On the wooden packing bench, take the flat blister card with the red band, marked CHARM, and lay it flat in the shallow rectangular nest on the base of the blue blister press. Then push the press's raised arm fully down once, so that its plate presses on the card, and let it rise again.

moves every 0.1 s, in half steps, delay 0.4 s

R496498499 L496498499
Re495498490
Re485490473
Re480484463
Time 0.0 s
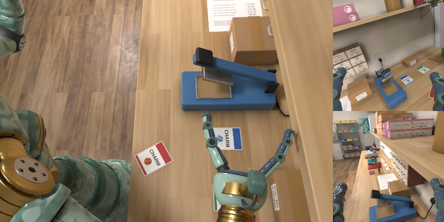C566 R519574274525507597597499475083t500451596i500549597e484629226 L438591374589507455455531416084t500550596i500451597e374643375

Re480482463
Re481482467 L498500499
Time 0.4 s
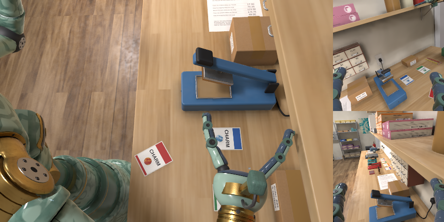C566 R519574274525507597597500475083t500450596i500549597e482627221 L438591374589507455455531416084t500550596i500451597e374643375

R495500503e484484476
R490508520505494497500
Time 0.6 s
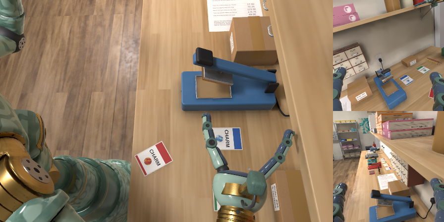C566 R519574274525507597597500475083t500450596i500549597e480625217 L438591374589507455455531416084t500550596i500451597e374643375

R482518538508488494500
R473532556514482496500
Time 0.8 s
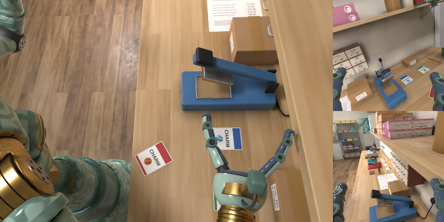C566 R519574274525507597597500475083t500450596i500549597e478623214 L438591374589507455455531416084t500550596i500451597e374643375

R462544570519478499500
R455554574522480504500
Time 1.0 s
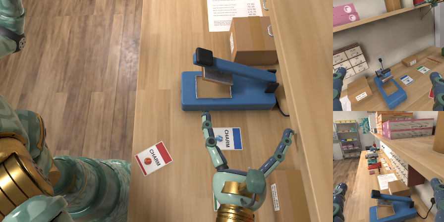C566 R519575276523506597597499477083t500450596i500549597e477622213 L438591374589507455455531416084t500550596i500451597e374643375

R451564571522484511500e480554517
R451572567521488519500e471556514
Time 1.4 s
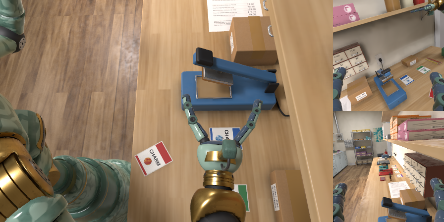C566 R511584290509493599600501491083t500450596i500549597e475631216 L438591374589507455455531416084t500550596i500451597e374643375

R457588546509510532500
R460588536503514532500
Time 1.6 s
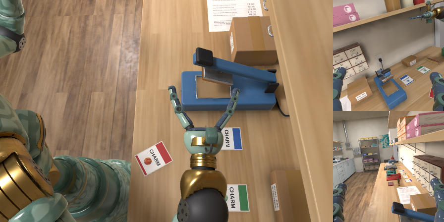C566 R506592298505485599600508496083t500450596i500549597e472637217 L438591374589507455455531416084t500550596i500451597e374643375

R466584529499518531500e507428448
R473576521494516525500e556364446
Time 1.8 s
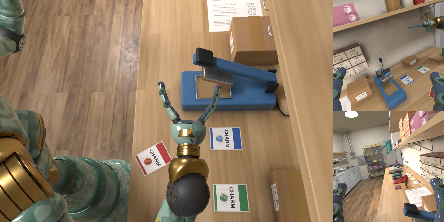C566 R501601304508479598598520497083t500450596i500549597e467643218 L438591374589507455455531416084t500550596i500451597e374643375

R479566513494514521500e568376481
R486568511490518520500
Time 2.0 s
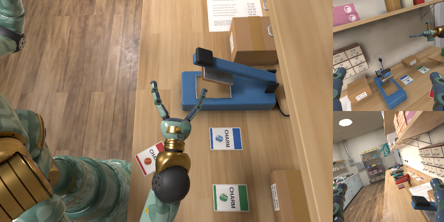C566 R497611308515479597594532492083t500450596i500549597e462644215 L438591374589507455455531416084t500550596i500451597e374643375

R487580509484520518500
R484590504480522519500
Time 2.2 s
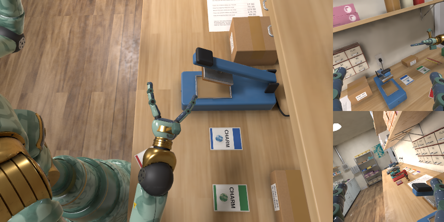C566 R494620311523483596590541486083t500450596i500549597e468629209 L438591374589507455455531416084t500550596i500451597e374643375

R479592502475522520500
R473590498473522519500
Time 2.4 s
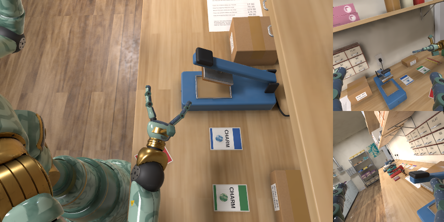C566 R493627312530489595585548479083t500450596i500549597e474621210 L438591374589507455455531416084t500550596i500451597e374643375

R471586493471520514500
R468580488469518512500
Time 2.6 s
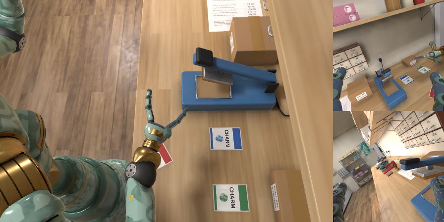C566 R492638313538498592580551468083t500450596i500549597e476622212 L438591374589507455455531416084t500550596i500451597e374643375

R466574481467516511500
R467570478466516509500
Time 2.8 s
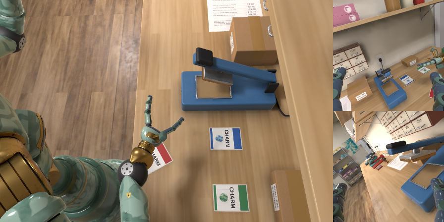C566 R489648313546510588572553456083t500450596i500549597e475629214 L438591374589507455455531416084t500550596i500451597e374643375

R466564475467516507500
R465558471467514505500
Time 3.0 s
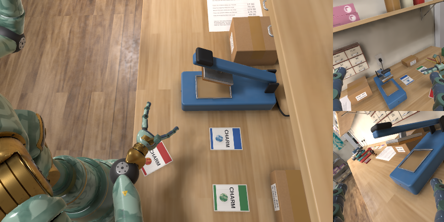C566 R486657312551522583567551445083t500450596i500549597e473633215 L438591374589507455455531416084t500550596i500451597e374643375

R466552467465512504500e498516514
R467548465464512502500e509510519
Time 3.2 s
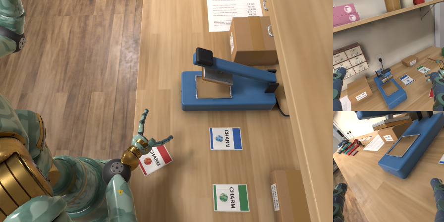C566 R483665309555535576561545435083t500450596i500549597e471637216 L438591374589507455455531416084t500550596i500451597e374643375

R469538464463510499500e509510519
R470530462465508500500e506512514
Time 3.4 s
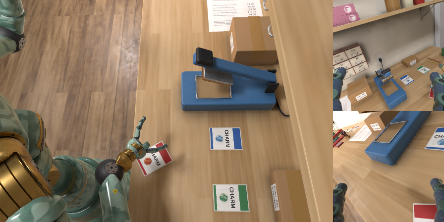C566 R479672306558545568557538427083t500450596i500549597e468641216 L438591374589507455455531416084t500550596i500451597e374643375

R472522462466508500500e513508519
R477516466471506500500e520500523
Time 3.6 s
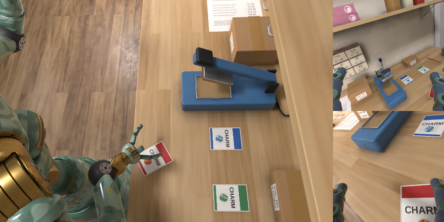C566 R476678302561554558553527420083t500450596i500549597e469641218 L438591374589507455455531416084t500550596i500451597e374643375

R483510472480504498500e520498518
R489506480486502498500e513500512
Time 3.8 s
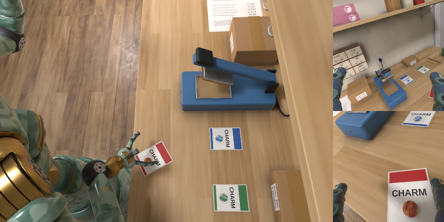C566 R472682298562561549550516415083t500450596i500549597e470643220 L438591374589507455455531416084t500550596i500451597e374643375

hold
hold
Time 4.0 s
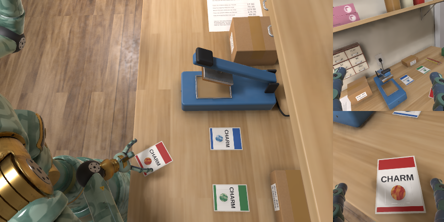C566 R470684294564566540548506413083t500450596i500549597e472643222 L438591374589507455455531416084t500550596i500451597e374643375

hold
hold
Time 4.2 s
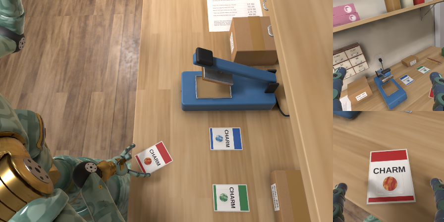C566 R469684292564568535548500412083t500450596i500549597e473643224 L438591374589507455455531416084t500550596i500451597e374643375

R498498499
R496498499
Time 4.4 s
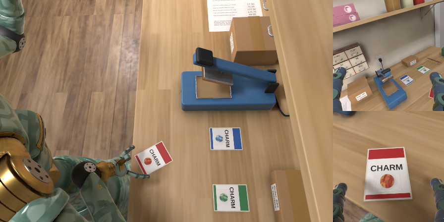C566 R469685292564568535548500412083t500450596i500549597e473643224 L438591374589507455455531416084t500550596i500451597e374643375

R497498497
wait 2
R498512499
R498528501
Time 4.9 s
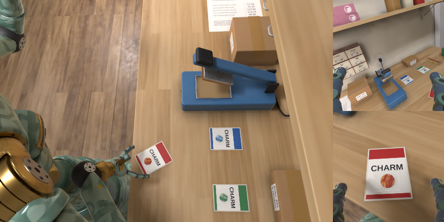C566 R468684292564568535548500412083t500450596i500549597e473643224 L438591374589507455455531416084t500550596i500451597e374643375

R496540501
R496544499
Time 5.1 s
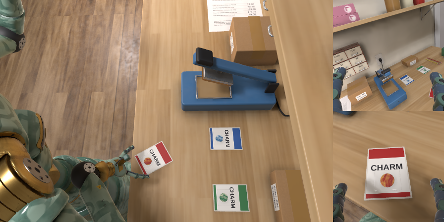C566 R468684291564568535548500412083t500450596i500549597e473643224 L438591374589507455455531416084t500550596i500451597e374643375

R496536499
R498526499
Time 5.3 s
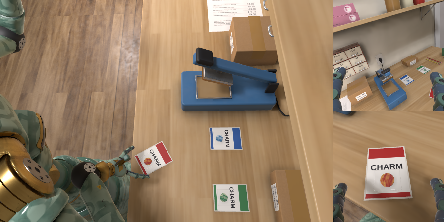C566 R468686292564568535548500412083t500450596i500549597e473644224 L438591374589507455455531416084t500550596i500451597e374643375

R498514499
hold
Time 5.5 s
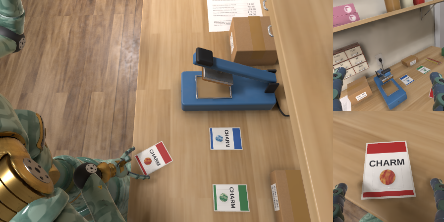C566 R468691292564568535548500412083t500450596i500549597e471645225 L438591374589507455455531416084t500550596i500451597e374643375

hold
hold
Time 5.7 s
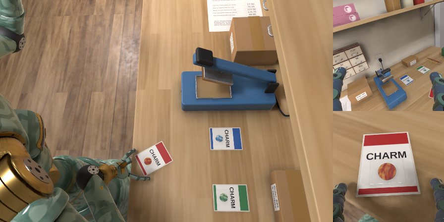C566 R468695292564568535548500412083t500450596i500549597e471646225 L438591374589507455455531416084t500550596i500451597e374643375

Rt500508500i500488500
Rt500512500
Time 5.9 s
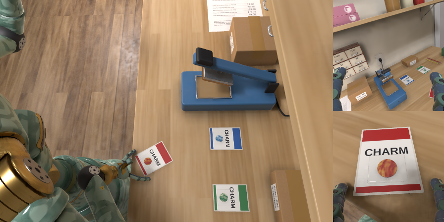C566 R468696292564568535548500412083t500450596i500549597e470647225 L438591374589507455455531416084t500550596i500451597e374643375

Rt500512500i500489500
Rt500510500i500490500
Rt500506501i500499500
Rt500506501i500486500
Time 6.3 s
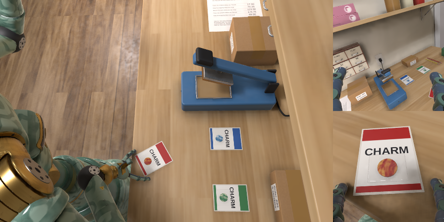C566 R468696292564568535548500412080t500453597i500544597e470647225 L438591374589507455455531416084t500550596i500451597e374643375

Rt500507501i500484500
Rt500509501i500481499
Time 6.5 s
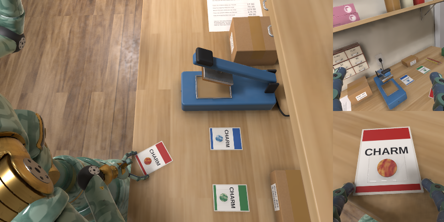C566 R468696292564568535548500412068t500460596i500539597e471647225 L438591374589507455455531416084t500550596i500451597e374643375

Rt500511500i500482498
Rt500512500i500480498
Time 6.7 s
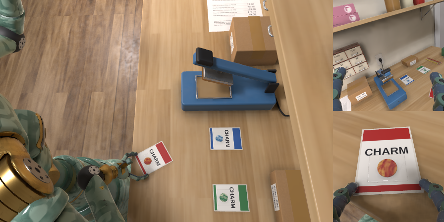C566 R468696292564568535548500412064t500462597i500537597e471647225 L438591374589507455455531416084t500550596i500451597e374643375

Rt500514500i500478497
R500492500t500515499i500476496
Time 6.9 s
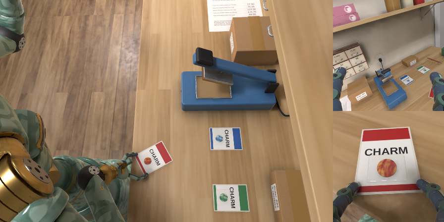C566 R468696292564568535548500412059t500463597i500533597e471647225 L438591374589507455455531416084t500550596i500451597e374643375

R503480503t500516499i500475496
R507470511500502500500t500518499i500473495
R511470520500506500500t500519499i500471494
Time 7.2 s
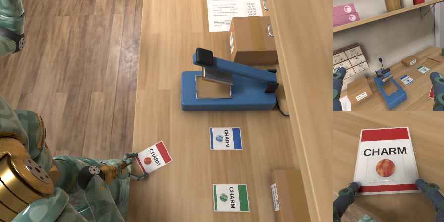C566 R468696292565568535548500412059t500463597i500533597e471647225 L438591374589507455455531416084t500550596i500451597e374643375

R516472530500508500500t500520498i500470493e518506530
R521470534500508500500t500522498i500468492e525502541
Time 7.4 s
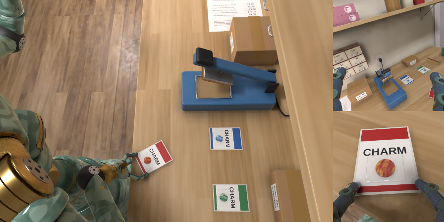C566 R468694292564568535548500412059t500463597i500533597e471646225 L438591374589507455455531416084t500550596i500451597e374643375

R523470536500508500500t500523498i500467491e527500544
R523470536500510500500t500524497i500465490e526500545
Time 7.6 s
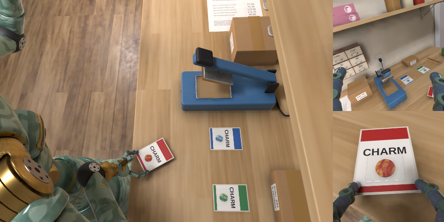C566 R470691294565568534546500411059t500463597i500533597e472646227 L438591374589507455455531416084t500550596i500451597e374643375

R523470536500510500500t500526497i500464489e526498545
R523474536500508500500t500527496i500462488e524496545
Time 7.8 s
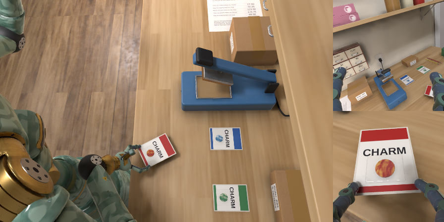C566 R472688298566568531543500410058t500463597i500532597e475647231 L438591374589507455455531416084t500550596i500451597e374643375

R524476537500508500500t500528496i500461487e523494547
R526478539500508500500t500529495i500460485e523492549
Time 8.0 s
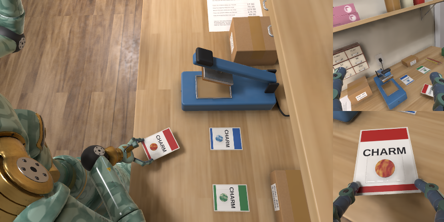C566 R475685302567568529540500408058t500463597i500532597e477647236 L438591374589507455455531416084t500550596i500451597e374643375

R524480539501508498500t500530495i500458484e522490551
R524484539501510498500t500532494i500457483e520488550
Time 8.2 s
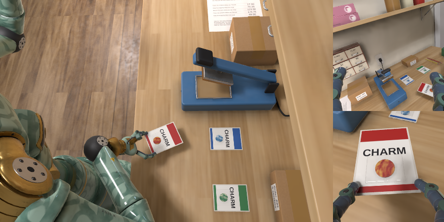C566 R477682306568568527537500407058t500463597i500532597e480646241 L438591374589507455455531416084t500550596i500451597e374643375

R526488539500512500500t500533493i500456481e517486549
R525490541500512500500t500534493i500455480e515486548
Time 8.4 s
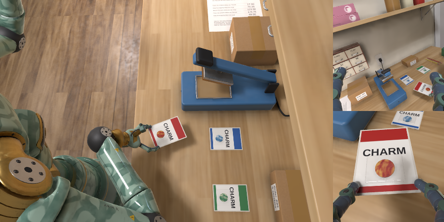C566 R480679311569569525534500406058t500463597i500532597e483645246 L438591374589507455455531416084t500550596i500451597e374643375

R525492541502512501500t500535492i500454479e514484550
R527496542502512501500t500536491i500453477e512484550
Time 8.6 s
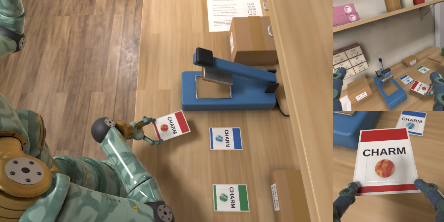C566 R483678315570568522530500405058t500463597i500532597e485644251 L438591374589507455455531416084t500550596i500451597e374643375

R527498542500510500500t500537491i500452476e510482549
R527498542500510500500t500538490i500451474e508482548
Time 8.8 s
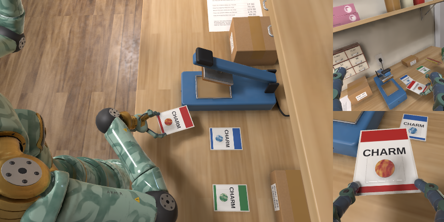C566 R486677320571568519526500403058t500463597i500532597e486643257 L438591374589507455455531416084t500550596i500451597e374643375

R527498542500510500500t500539489i500450473e504480549
R527500542500510500500t500540488i500449471e502480549
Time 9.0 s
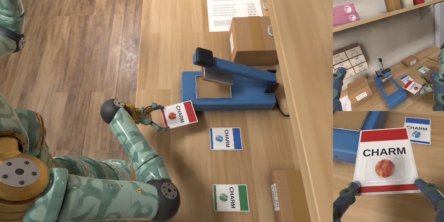C566 R489676325571568516521500402058t500463597i500532597e488641262 L438591374589507455455531416084t500550596i500451597e374643375

R527500542500510500500i500449470e501478551
R527498542500512500500t500542486i500448468e500478550
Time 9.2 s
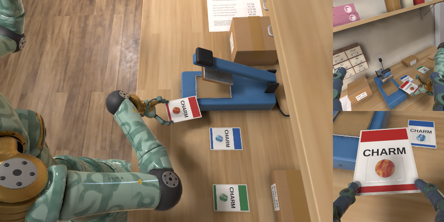C566 R492676329572568513518500402058t500463597i500532597e489639267 L438591374589507455455531416084t500550596i500451597e374643375

R527498542500512500500e495478551
R527500542502510501500e492482548
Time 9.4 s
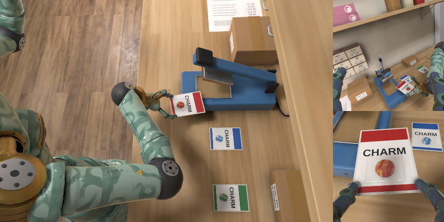C566 R496677334572568510514500401058t500463597i500532597e489636273 L438591374589507455455531416084t500550596i500451597e374643375

R528498540502510499500
R526498537501510498500
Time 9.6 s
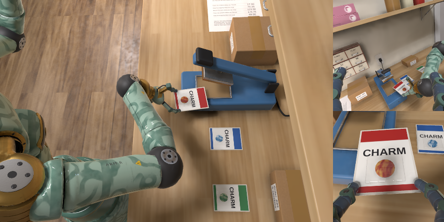C566 R499677339573568506509499400058t500463597i500532597e489634278 L438591374589507455455531416084t500550596i500451597e374643375

R522498532500508500500
R516498524500506500500
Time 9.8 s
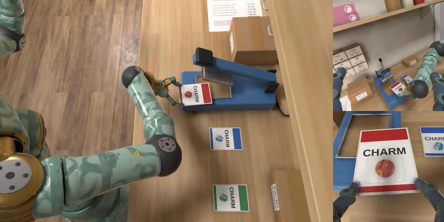C566 R502677344573568504505500400058t500463597i500532597e488632283 L438591374589507455455531416084t500550596i500451597e374643375

R509498513
hold
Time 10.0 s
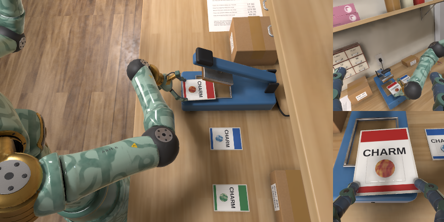C566 R505677348573568501501500400058t500463597i500532597e486632288 L438591374589507455455531416084t500550596i500451597e374643375

hold
hold
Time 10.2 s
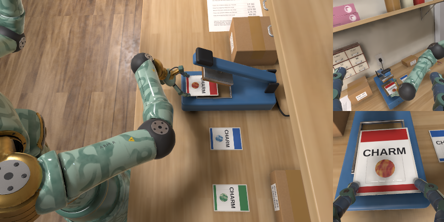C566 R507677351573568499499500400058t500463597i500532597e484631291 L438591374589507455455531416084t500550596i500451597e374643375

hold
hold
